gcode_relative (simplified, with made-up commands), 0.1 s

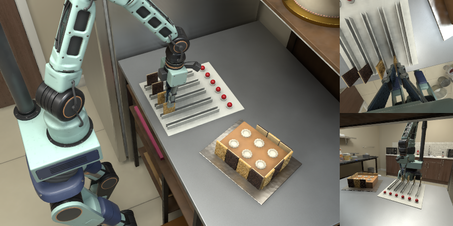R 402 33 84, -9 0 -100, 0 -100 0, 7. Base. Camera 6 -821 1140, 27 58 -77, 91 -42 1

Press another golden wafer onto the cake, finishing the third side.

G91 G1 X0.0 Y0.0 Z0.0 A0.0 B0.0 C0.0 S7.9
